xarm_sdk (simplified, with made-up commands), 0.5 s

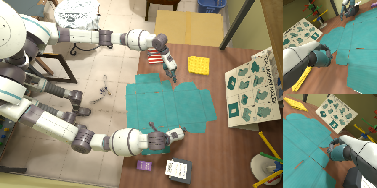R 990 -231 818, 7 3 -100, 92 39 8, 0, tips 44 96 117, 40 136 150, 8 50 80. L 931 226 815, 5 -5 -100, -77 63 -7, 0, tips 44 -96 117, 40 -136 150, 8 -50 81. Base. Camera 849 -447 1881, -8 41 -91, 99 12 -3
right.set_servo_cartesian([990.0, -231.2, 818.3, 175.4, 0.0, 113.2])
right.set_gripper_position(0)
right.move_thumb(44.2, 95.9, 116.7)
right.move_index(40.1, 135.7, 149.7)
right.move_middle(7.8, 49.9, 80.4)
left.set_servo_cartesian([931.1, 225.5, 815.2, -176.0, -0.4, -129.5])
left.set_gripper_position(0)
left.move_thumb(44.0, -95.8, 117.0)
left.move_index(39.8, -136.3, 150.0)
left.move_middle(7.8, -50.3, 80.5)
base.move(0.0, 0.0, 0.0)

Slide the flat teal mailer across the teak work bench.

right.set_servo_cartesian([989.3, -231.8, 787.4, 175.3, 0.0, 113.7])
right.move_thumb(44.8, 95.9, 117.5)
right.move_index(40.0, 135.6, 149.7)
right.move_middle(7.5, 49.5, 80.7)
left.set_servo_cartesian([931.0, 226.9, 785.6, -176.0, -0.5, -129.5])
left.move_thumb(43.9, -95.9, 116.9)
left.move_index(39.9, -136.6, 149.3)
left.move_middle(7.7, -50.4, 80.4)
base.move(0.0, 0.1, 0.0)
